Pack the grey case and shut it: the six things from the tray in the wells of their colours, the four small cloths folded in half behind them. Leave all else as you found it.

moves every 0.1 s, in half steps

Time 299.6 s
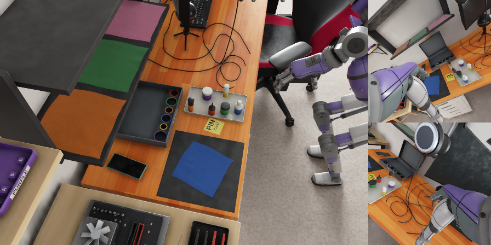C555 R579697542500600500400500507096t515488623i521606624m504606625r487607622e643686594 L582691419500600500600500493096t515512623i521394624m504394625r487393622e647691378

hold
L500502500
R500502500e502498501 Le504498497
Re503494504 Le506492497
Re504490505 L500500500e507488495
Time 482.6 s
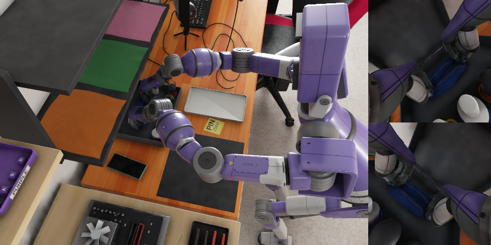C555 R455776474497600497400497501000t516546620i519559625m505557623r487556622e553736493 L449776442497600504591505458000t517450618i519444624m504443623r488444621e515726367

Ri501479491m500491497r500498500 L496504498i500520492r500502500
Rt504525486 Lt502481489m501509497r500503500
Ri501478491r500498500 Lt502481489i500519491
Rm500491496 Li503521491m501509496
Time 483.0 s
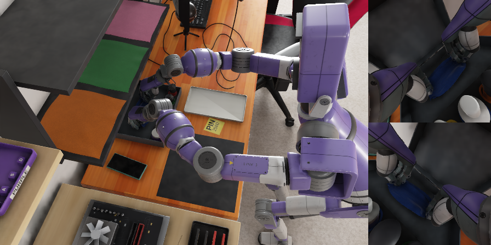C555 R455776474496600497400496501000t516546620i519559625m504557624r487554622e553736493 L449776442497600504591505458000t517449618i519443625m504444624r488447621e515726367

Rt504526486 Lt503480489r500501500
Ri501478490m500491496r500499500
Ri502477490m501490496 Li502522490m500509496
Rt504526485r500499500 Lt503480488m501510496r500501500
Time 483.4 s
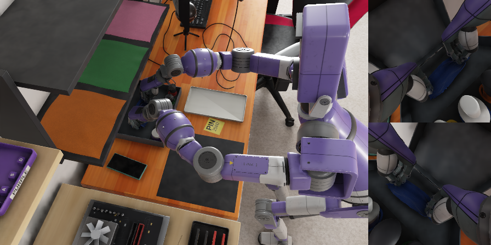C555 R455776474496600497400497501000t516551619i521555624m504555624r487553622e553736493 L449776442497600504591505458000t518448619i520442625m504445624r488448621e515726367

Rr500498500
Lt502480488i498523490
Lr500501500
Ri501479490 L500504500t502480488
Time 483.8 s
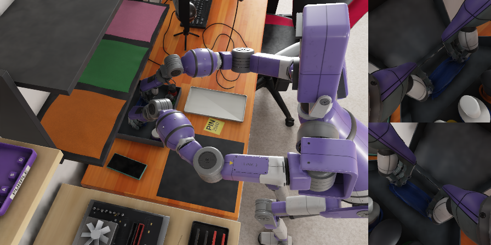C555 R455776473496600497400497501000t516551619i519556625m504555624r487551622e553736493 L449776442497600504591505458000t517447618i521443626m505451622r488449621e515726367

R501502503 L499502497m500504498
R501496503 L499498497i499524489
R499492502m501491496 L498494499m500505498
R500490500 L498490499
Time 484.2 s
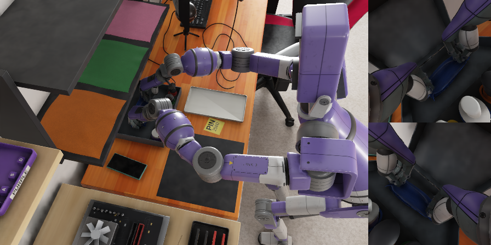C555 R455775474497600497400497501000t516551619i519556625m504555624r487551622e553735494 L449775442497600504591505458000t517447619i521442626m505451622r488449621e514725367

R500490500 L500488500t503479488r500501500
R500488500 L500488500
R500484500 L500486500i498525489
R500482500 L500482500t503479487m500503498
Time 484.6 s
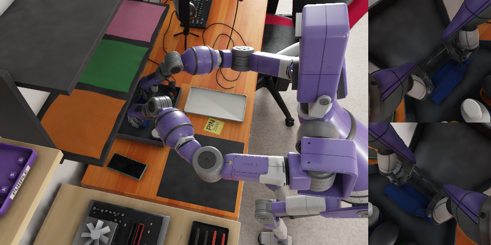C555 R455773474497600497400497501000t516551619i519556625m504555624r487551622e553734494 L449773442497600504591505458000t517446619i521442626m505453622r488450621e514724366

R500482500 L500482500i498526488r500501500
R500482500 L500482500
R500480500 L500480500r500499500
R500482500 L500482500
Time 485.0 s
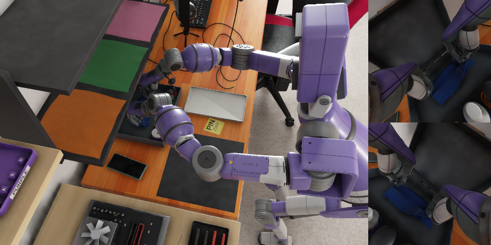C555 R455768474497600497400497501000t516551619i519556625m504555624r487551622e553732495 L449768442497600504591505458000t516446619i521443626m504453621r488451621e514722366

R500490500 L500490500
Lt503486491i499521491m500501500
Lt501493496i499516494m500499501
R500500500 Lt500501499i502511497m500497502
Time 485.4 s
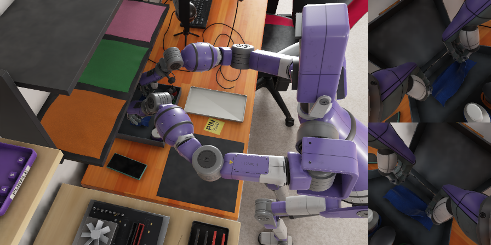C555 R455767474497600497400497501000t516551619i519556625m504555624r487551622e552732495 L449767442497600504591505458000t516448619i518441626m504453622r488450621e514722366

Lt500509502i505507499m500494503
Lt499511502i501504499
Lt498509502i499503500
Li500501500m500497501r500499500
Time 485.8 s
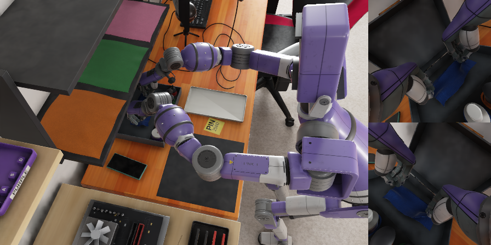C555 R455767474497600497400497501000t516551619i519556625m504555624r487551622e552732495 L449767442497600504591505458000t515458621i521445626m504448624r488450621e514722366

L499502502t499507502i500497500m500494501r499494501
L498506504500502500500t500514502i500488500m500487501r499485501
L497508505500504500500t500519502i500485500m500483501r500483501
L497508505500504500500i500485500m500486500r501489499
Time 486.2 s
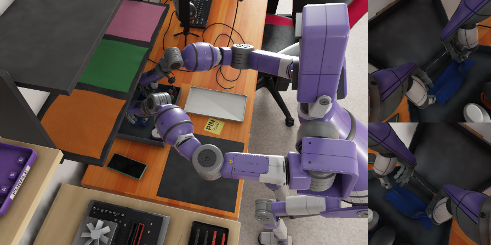C555 R455767474497600497400497501000t516551619i519556625m504555624r487551622e552732495 L448768443497600504590505457024t515473623i522434626m504433626r487434622e514722367

L497506505501504498500t500509501i500492500r501491499
L497506505500504500500
L498508504500504500500
L498508504500504500500t500499501i499500499
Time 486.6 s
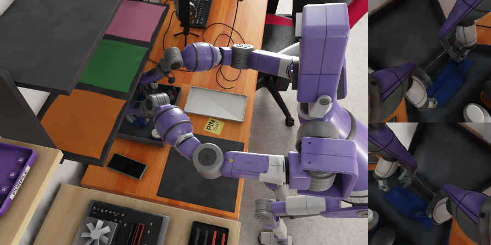C555 R455767474497600497400497501000t516551619i519556625m504555624r487551622e552732495 L448770443498600504589504454035t515479624i522428626m504428625r488428621e514723368

L497506505500504500500
L497506505
L498510504500502500500
L500516500
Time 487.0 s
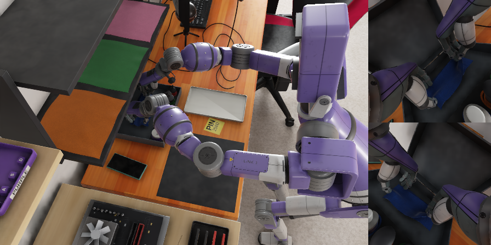C555 R455767474497600497400497501000t516551619i519556625m504555624r487551622e552732495 L447772444498600504588504452034t515478625i521428625m504428625r488428621e515723370

L500518500
L500518500
L500514500
L500510500
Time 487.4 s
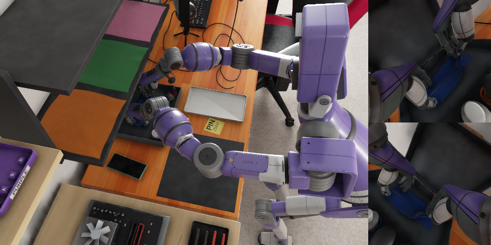C555 R455767474497600497400497501000t516551619i519556625m504555624r487551622e552732495 L447775444498600504588504452034t515477625i521428625m504428625r488428621e515725370

L500508500
L500510500
hold
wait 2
Lt501497499i500501500r500504500
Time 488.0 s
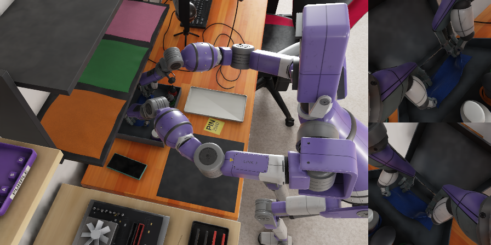C555 R455767474497600497400497501000t516551619i519556625m504555624r487551622e552732495 L447776444498600504588504452034t514477625i521428625m504428625r488428621e515725371

L497508501t501490498i500505499m500502499r500506500
Lt502480495i500510498m500505499
L497506501t503471490i500516496m500508498
L497504501t504469486i500518494m500511497
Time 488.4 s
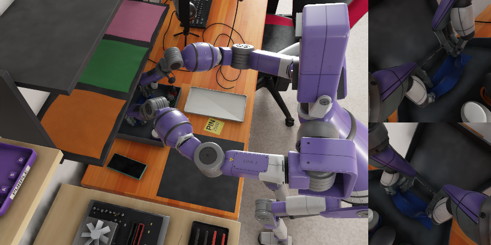C555 R455767474497600497400497501000t516551619i519556625m504555624r487551622e552732495 L447776445497600504588504452009t516459620i521438623m504433624r488434621e515726371

L497502501t503478489i500514495m500510497r500503500
L497502501t502484493r500504500
L497502501i499514495m500505499r500504500
L497502501t503486494i499515495m500506499r500504500
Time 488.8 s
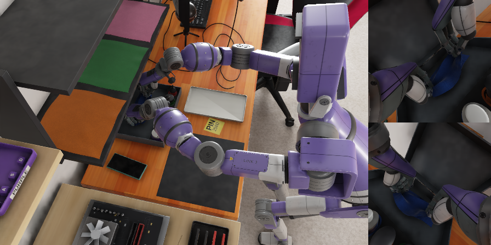C555 R455767474497600497400497501000t516551619i519556625m504555624r487551622e552732495 L446776445498600504588504452000t516450617i522439623m504439622r488437621e516726372

L497502501t503485493i499517494m501507499r500504500
L497502501t503483491i499518493m501507498
L497502501t503482490i498519493m501508498r500503500
L496502503i497519493m500507498r500503500
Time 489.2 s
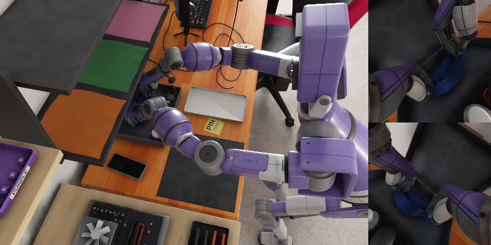C555 R455767474497600497400497501000t516551619i519556625m504555624r487551622e552732495 L446776445497600504588504452000t515447617i523441624m504443622r488441621e516725373

Lt504484491i497519492
Lt505483491i498520492m500506498r500502500
Lt505482490i499520491r500502500
Li499521491m501507498
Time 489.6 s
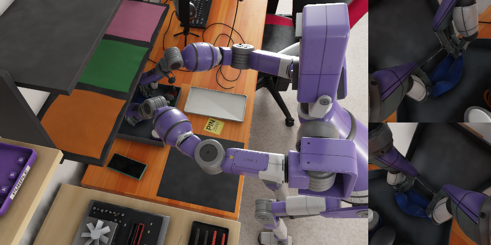C555 R455767474497600497400497501000t516551619i519556625m504555624r487551622e552732495 L446776446497600504588504452000t513447618i519441625m504445623r488445621e516725374

Lt506481489m501507497r500502500
hold
hold
hold
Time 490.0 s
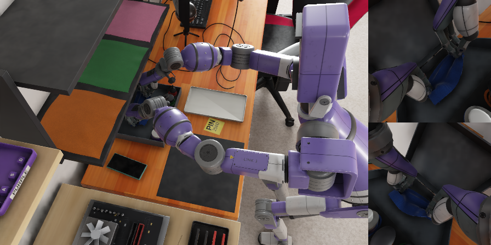C555 R455767474497600497400497501000t516551619i519556625m504555624r487551622e552732495 L446776445497600504588504452000t514447618i517443624m504445623r488446621e516725374

Li503520491
hold
Lt501513507i504499501m500499502r500501500
Lt501510507i505502501m500501502r500504500
Li504503501m500502502
Lt501504503i501505500m500504501r500504500
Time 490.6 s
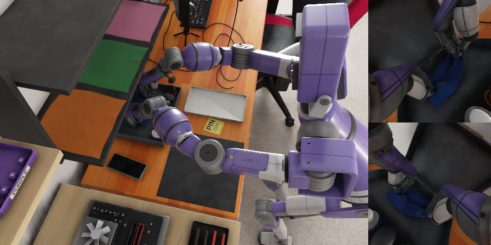C555 R455767474497600497400497501000t516551619i519556625m504555624r487551622e552732495 L445776445497600504588505452000t514455624i521443626m504446625r488449621e516725373

Lt501498501i500506500m500504501r500504500
Li500507499m500505500
Li500508499m500506500
Lt501490496i499508497m500503498
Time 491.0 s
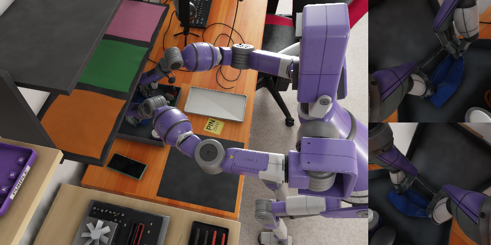C555 R455767474497600497400497501000t516551619i519556625m504555624r487551622e552732495 L445775446497600504588505452000t515456625i522446627m504449626r488453621e516725374

Lt503474489i498516493m501507496
Lt505461480i497522489m501510494
Lt507459477i497523488m501511494
hold
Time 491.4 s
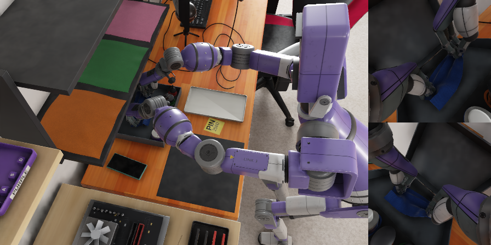C555 R455767474497600497400497501000t516551619i519556625m504555624r487551622e552732495 L446776446497600504588504452000t513450624i522450626m503452624r488453621e516725374

hold
hold
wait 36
L500502500
L500498500
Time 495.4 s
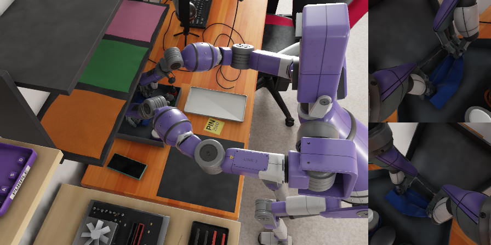C555 R455767474497600497400497501000t516551619i519556625m504555624r487551622e552732495 L445776445497600504588504452000t515450624i522448626m506452625r488453621e516725373

L500496500
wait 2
L500500500
hold
L500494500
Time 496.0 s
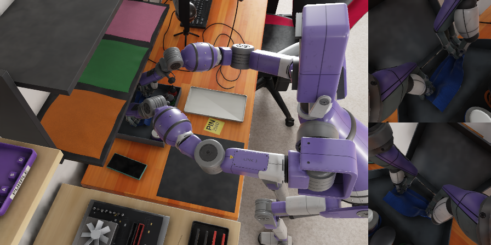C555 R455767474497600497400497501000t516551619i519556625m504555624r487551622e552732495 L445775445497600504588504452000t515450624i522448626m506452625r488453621e516725373

L500486500
L499482502
L499482502
L502488501t504474486i497516492m499505496r499495501
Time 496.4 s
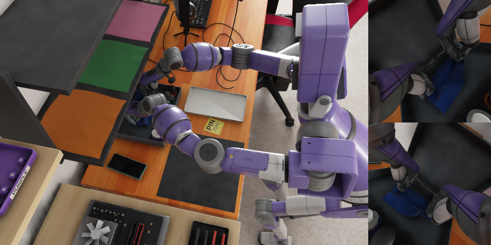C555 R455767474497600497400497501000t516551619i519556625m504555624r487551622e552732495 L445772446497600504588504452000t515450624i522448626m506452625r488453621e516723373

L505492498t501502498i499497498m499490500r499482502
L507496499t500528502i499479501m499477501r499470502
L508496502t500530502i498478500m500474502r500478500
L509496500t500526502m499482501r501490498
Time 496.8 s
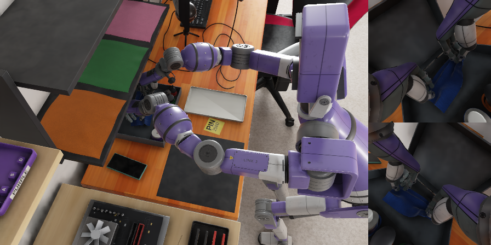C555 R455767474497600497400497501000t516551619i519556625m504555624r487551622e552732495 L447771446497600504588504452021t515468625i523433626m505432626r487427623e515723372

L507496499t500515500i498491499m499492500r501496498
L507496499
L509496500r500497500
L507496499
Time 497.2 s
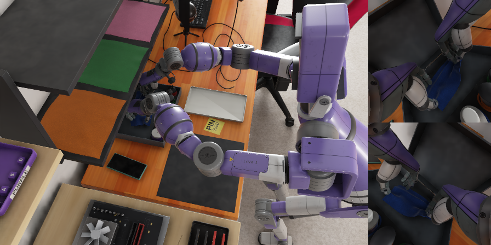C555 R455767474497600497400497501000t516551619i519556625m504555624r487551622e552732495 L449770445497600504588504452043t515482625i521424625m504424626r488424621e515723370

L506498501
L507496499
L509496500
hold
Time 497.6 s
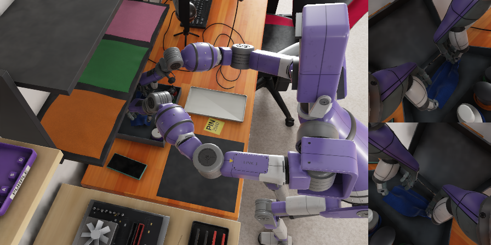C555 R455767474497600497400497501000t516551619i519556625m504555624r487551622e552732495 L450769445497600504588504452044t515483625i521424625m504424626r488423622e514723369

hold
hold
L503508504t500502500i500498500m500497500r500498500
L504516509
L506522510
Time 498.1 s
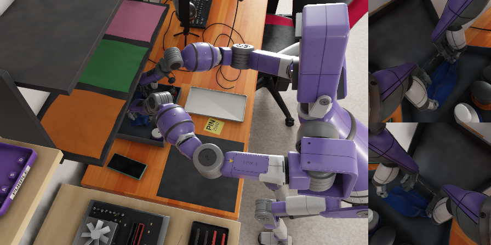C555 R455767474497600497400497501000t516551619i519556625m504555624r487551622e552732495 L451770446498600504588504452047t515484625i521422625m504422626r488422622e515724369

L504522509
L502516505
L501510503
L502508501
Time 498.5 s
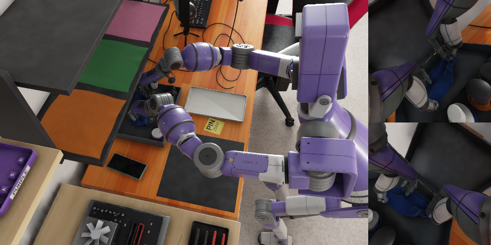C555 R455767474497600497400497501000t516551619i519556625m504555624r487551622e552732495 L451774448498600504588504452048t515484625i521422625m504421626r488422622e515726371

L500508500
L500508500
L500508500
hold
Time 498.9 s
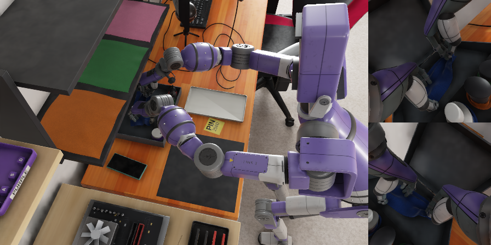C555 R455767474497600497400497501000t516551619i519556625m504555624r487551622e552732495 L451776448497600504588504452048t515485625i521422625m504421626r488422622e516727371

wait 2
Lt500500499
L501502498t500497499i500501500m500501499r500504500
Lt500492499i500504500m500503499r500506500
L501502498t501484498i500508499m500505499
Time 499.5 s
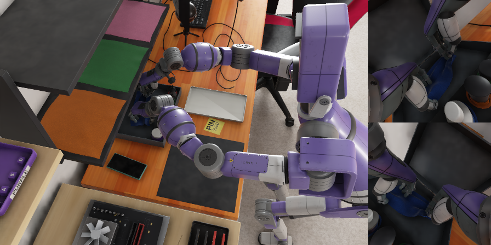C555 R455767474497600497400497501000t516551619i519556625m504555624r487551622e552732495 L452776448498600504588504452042t515480624i521424625m504423625r488426622e516727371

L503502499t502476495i500513498m500507499
Lt503469490i500518496m500511498r500503500
L503500499t501480493i500513497r500505500
Lt500493498m500507499r500507500
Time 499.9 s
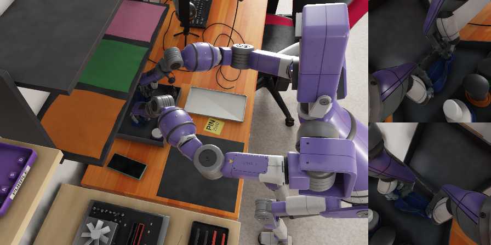C555 R455767474497600497400497501000t516551619i519556625m504555624r487551622e552732495 L452776447497600504588504452002t517453617i521439623m504434623r488430622e516727370

L503500499t499504503i500502500m500503500r500507500
L503500499t499506504i500501501m500501501
L504500497t499511505i500497502m500499502r500501500
Lt498514504i500495502m500498502r500498500
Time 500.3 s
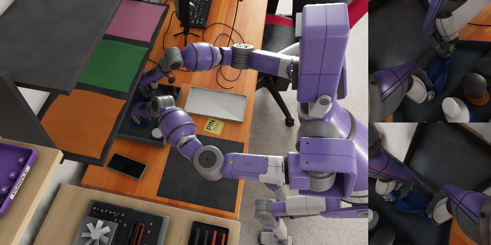C555 R455767474497600497400497501000t516551619i519556625m504555624r487551622e552732495 L453776447497600504588504452007t516459621i521439624m504435624r488436622e515727369

L501500498t499513503i500494501r500497500
L501500498t499508502i500498501m500501501r499500500
L503502499t499506502r500501500
L503502499t500500501i500503500m500503500r500503500
